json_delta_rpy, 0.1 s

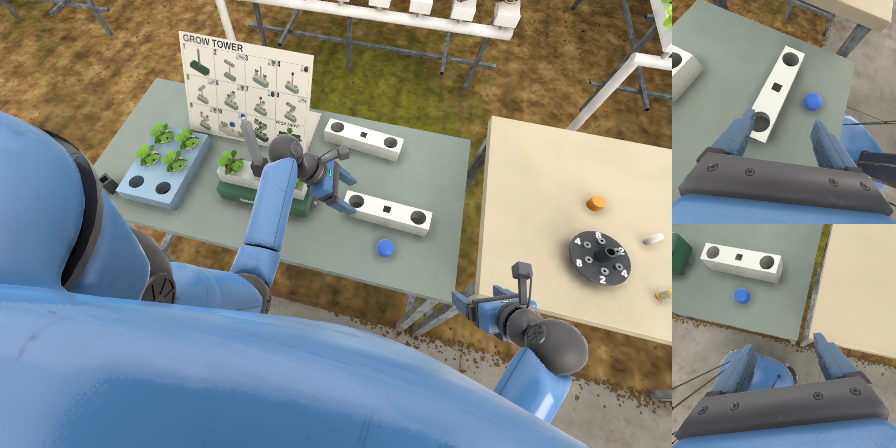R 350 -196 204, 47 25 -85, 48 -88 0, 80. L 516 145 152, 20 -62 -76, -95 -31 0, 79. Base. Camera 88 22 891, 41 16 -90, 36 -93 0

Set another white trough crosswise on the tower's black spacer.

{"left": {"position": {"x": 11.8, "y": -10.4, "z": -15.8}, "rotation": {"roll": 0.9, "pitch": -0.1, "yaw": -3.6}}}
